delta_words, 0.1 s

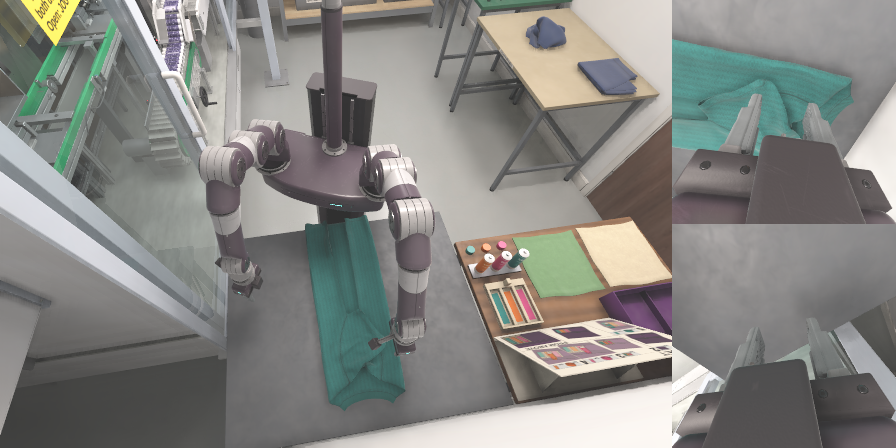R -286 1028 373, 0 100 0, -29 0 -96, 50. L 174 1035 205, 0 100 0, 15 0 -99, 50. Base. Camera 1302, -1 85 52, 100 1 0

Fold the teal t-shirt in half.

R right 0 tipaway 0 L left 26 up 1 cw 2 B507503522
